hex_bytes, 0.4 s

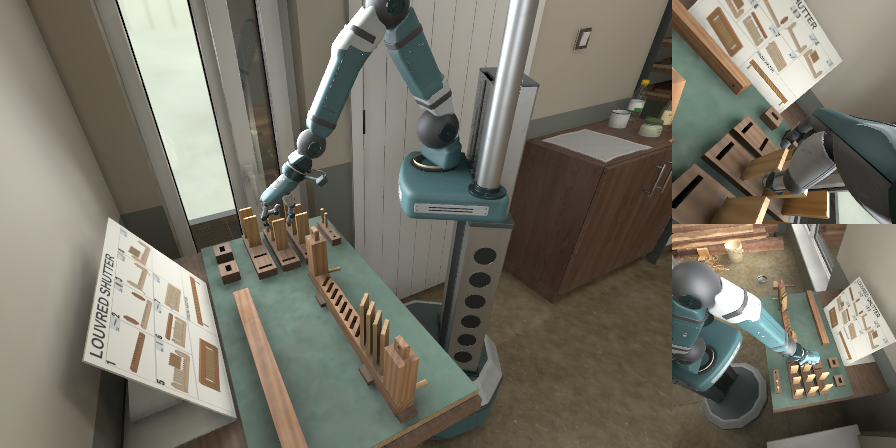R -186 513 839, -6 99 10, -91 -1 -42, 28, tips 16 17 125, 15 77 126, 6 43 74. Base. Camera 649, -3 53 85, 100 5 0

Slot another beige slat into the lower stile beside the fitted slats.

800800800800800800F3D7FE8847F18067707F2800800800800800800
